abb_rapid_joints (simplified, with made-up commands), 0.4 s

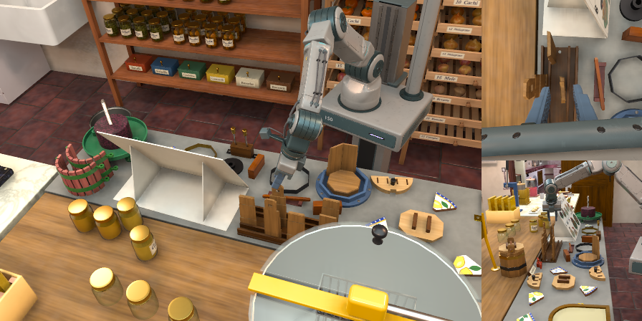R joints 5 41 28 77 -41 68 98, 679 49 210, 15 -31 -94, -91 -41 0, 32. Torso joints 571. Base. Camera 1406 584 1127, -54 -50 -68, -62 78 -8
MoveAbsJ [5.2,41.1,27.7,76.9,-41.4,67.8,98.5], v10, fine, tool0;
g_MoveTo 32.0;
Set_torso [571.1];
Set_base [0.0,0.0,0.0];

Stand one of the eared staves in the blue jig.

MoveAbsJ [4.6,42.9,26.1,79.5,-42.6,63.8,100.7], v100, fine, tool0;
Set_base [-0.1,0.0,0.0];
